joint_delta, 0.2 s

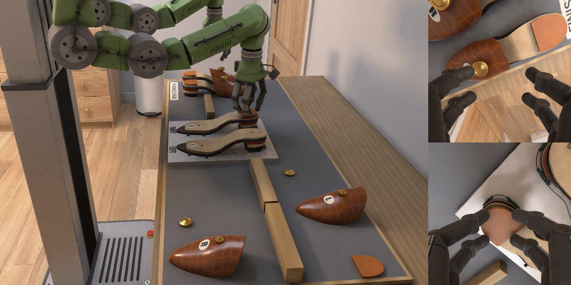R joints -18 -15 77 45 128 138 -81, 486 -65 91, 0 0 -100, -68 -73 0, 26, tips 19 -19 145, 18 23 146, -18 21 146, -18 -22 146. L joints 28 -26 87 52 60 -148 6, 423 379 124, 0 0 -100, -89 45 0, 61, tips 19 38 146, 18 -38 146, -18 -39 147, -18 38 147. Torso joints 706. Base. Camera 281 -1136 565, 8 87 -48, 100 -9 1

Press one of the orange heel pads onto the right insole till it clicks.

R500500498497506492506485t500506498i500489496m500490497r500512496 L500500500500500500500499t500500500i500500500m500500500r500500500 B500500500
